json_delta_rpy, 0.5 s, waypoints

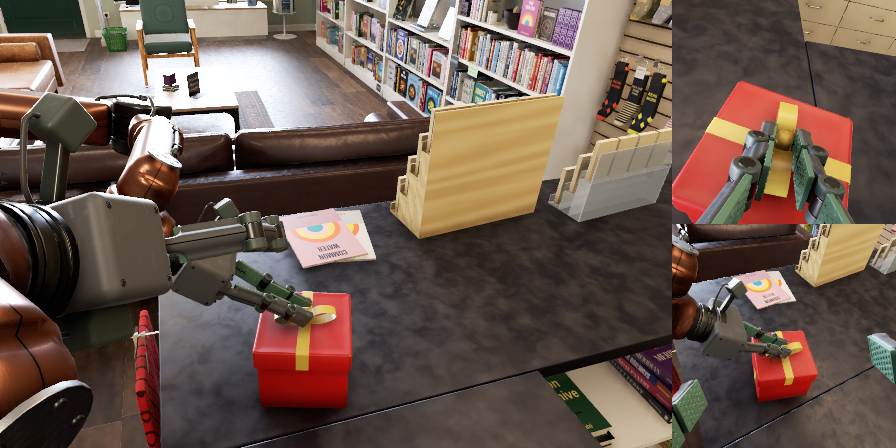R 491 -288 375, 48 69 -54, 87 -34 35, 138. L 615 -119 142, 80 -16 -58, -19 -98 0, 17. Camera 491 -662 632, 27 81 -52, 95 -30 3

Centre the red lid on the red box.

{"right": {"position": {"x": 0.2, "y": 0.1, "z": 0.0}}, "left": {"position": {"x": 1.4, "y": 0.9, "z": -14.9}, "rotation": {"roll": 0.3, "pitch": -0.1, "yaw": 0.0}, "grip": 0.09}}
